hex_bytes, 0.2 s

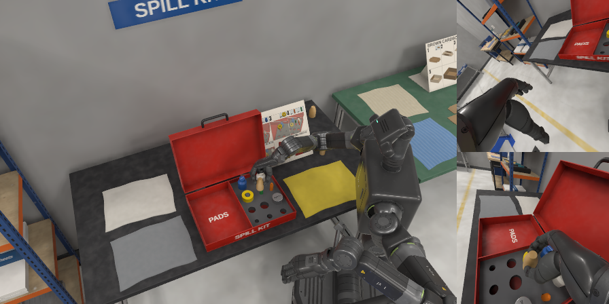R 76 1310 1089, -16 91 -38, -95 -3 32, 27, tips 14 25 124, 24 66 125, 7 68 125, -10 43 56, -22 42 51. L 183 1148 562, 0 100 0, 98 0 -19, 96, tips 15 12 123, 21 -106 124, 4 -106 125, -13 -107 122, -28 -104 102. Base. Camera 1484, -4 71 70, 100 5 0

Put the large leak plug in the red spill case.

8EF85B9587EB80282BDFF8008008008008008008008008008008008008008008007FA800802800800800000800800800800800800800800800800800800800800800800800800
